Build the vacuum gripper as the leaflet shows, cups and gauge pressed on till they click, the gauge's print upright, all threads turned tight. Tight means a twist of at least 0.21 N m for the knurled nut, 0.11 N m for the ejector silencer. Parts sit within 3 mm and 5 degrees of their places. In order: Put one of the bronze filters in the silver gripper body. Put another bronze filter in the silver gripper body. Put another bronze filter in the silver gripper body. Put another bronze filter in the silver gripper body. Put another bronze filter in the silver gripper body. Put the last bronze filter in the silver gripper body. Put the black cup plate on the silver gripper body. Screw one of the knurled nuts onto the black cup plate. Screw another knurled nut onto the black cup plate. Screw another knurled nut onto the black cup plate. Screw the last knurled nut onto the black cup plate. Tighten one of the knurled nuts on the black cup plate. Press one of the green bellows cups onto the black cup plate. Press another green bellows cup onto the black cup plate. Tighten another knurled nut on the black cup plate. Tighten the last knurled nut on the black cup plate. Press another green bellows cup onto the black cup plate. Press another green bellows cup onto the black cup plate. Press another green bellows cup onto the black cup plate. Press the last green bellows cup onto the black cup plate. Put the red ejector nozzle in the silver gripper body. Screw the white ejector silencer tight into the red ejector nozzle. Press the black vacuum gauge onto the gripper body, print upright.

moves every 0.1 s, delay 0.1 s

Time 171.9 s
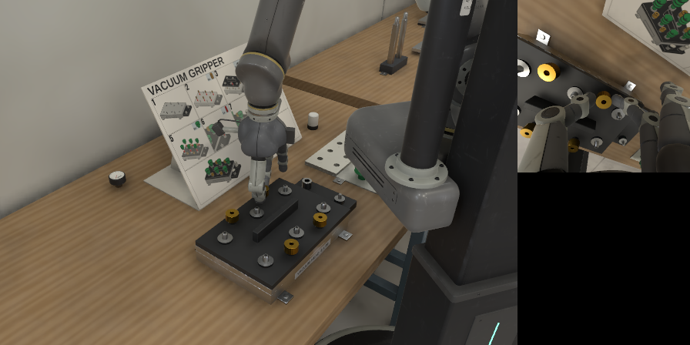C534 R499654465500600501520499598026t500474676i530603673m500523678r470596676e533493452

R497498499i500501500r500503498
R485498492i500502499
R483499489i500502499
R501500495
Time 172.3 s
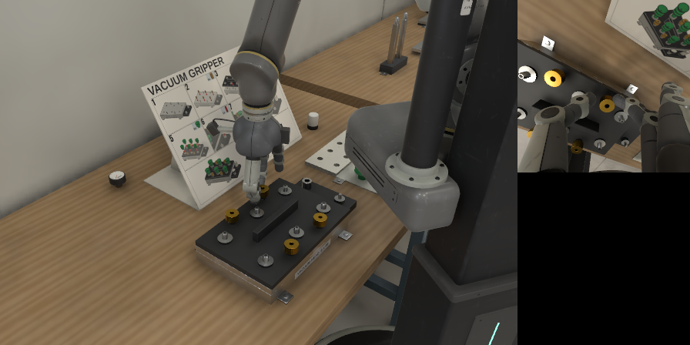C534 R495654464500600500521500598029t500474676i530605672m500527679r470598675e532493452

R521500500m500495499r500501500
R528500494m500494499
R524500494m500492498
R515500514m500491497
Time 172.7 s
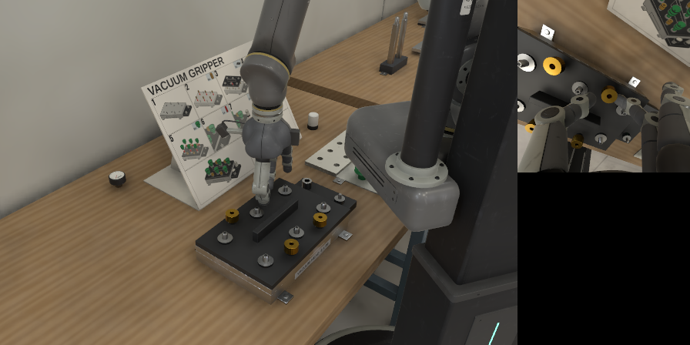C534 R503654462500600500521500598030t500474676i530606672m500528679r470599674e534492451

R505500527i500501499m500494498r500501499
R490501515t500499500i500509494m500501500r500513492
R478500502i500512491m500503501r500516490
R470500507t500503499r500513492
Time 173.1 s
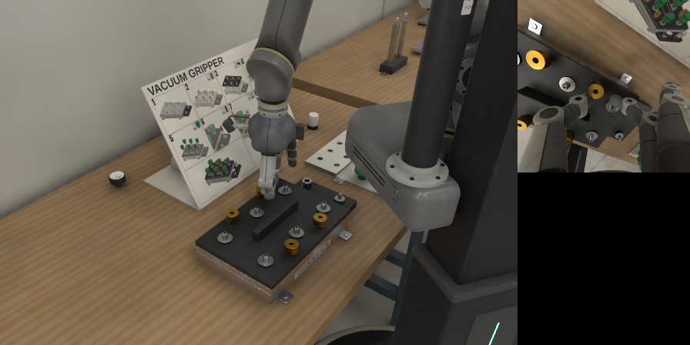C534 R503654468501600499520501598027t500470677i530608671m500521677r470605671e535492455

R474501508t500506499i500507495r500507496
R485500488t500508498i500506496r500503498
R496499473t500507498
R511500483t500502499i500505495r500503497
